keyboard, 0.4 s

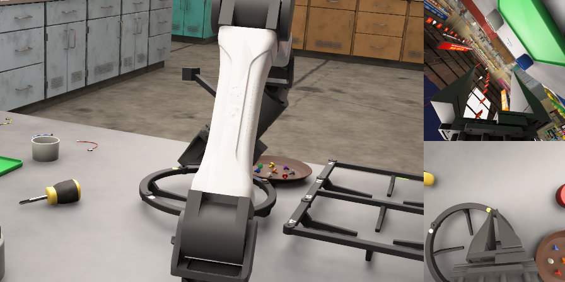R -22 351 1093, -53 82 22, 36 -2 93, 8. L -422 302 1113, 61 18 77, -67 63 39, 75. Camera 1199, 2 28 96, 100 -7 0

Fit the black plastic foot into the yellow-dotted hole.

R> f2 l1 x8
